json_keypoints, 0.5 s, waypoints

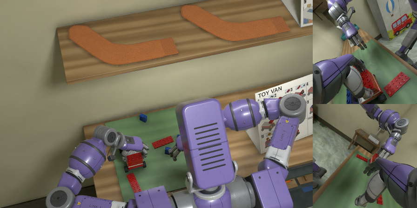R 378 -28 893, 0 0 -100, 8 100 0, 75, tips 15 2 124, 24 91 125, 6 92 125, -10 40 66. L 431 174 889, 2 2 -100, -1 100 2, 57, tips 16 -10 124, 24 -82 125, 6 -82 124, -11 -43 56. Base. Camera -371 313 2361, 57 -16 -81, -28 -96 0
{"right": {"points": [378.6, -27.8, 1013.2, 374.7, -75.5, 893.4, 382.2, 18.9, 893.0], "thumb": [14.8, 1.6, 124.2], "index": [23.6, 90.9, 125.1], "middle": [6.3, 91.8, 125.0], "ring": [-9.8, 40.1, 65.9]}, "left": {"points": [428.4, 171.9, 1009.1, 430.3, 212.4, 889.8, 430.9, 135.4, 888.5], "thumb": [15.7, -9.6, 124.4], "index": [23.5, -81.7, 124.9], "middle": [6.5, -81.7, 124.4], "ring": [-10.7, -42.9, 56.0]}, "base": [0.0, 0.0, 0.000]}

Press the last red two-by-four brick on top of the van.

{"right": {"points": [379.3, -27.4, 1013.1, 375.2, -75.2, 893.3, 382.7, 19.4, 892.9], "thumb": [14.8, 0.8, 124.2], "middle": [6.3, 92.1, 124.8], "ring": [-9.8, 40.3, 65.2]}, "left": {"points": [429.8, 173.4, 992.9, 430.4, 206.3, 873.4, 430.1, 143.6, 872.6], "thumb": [19.6, -53.7, 112.4], "index": [21.8, -60.3, 121.2], "middle": [6.0, -61.3, 119.0], "ring": [-10.7, -42.9, 55.7]}, "base": [-0.7, -0.1, 0.000]}
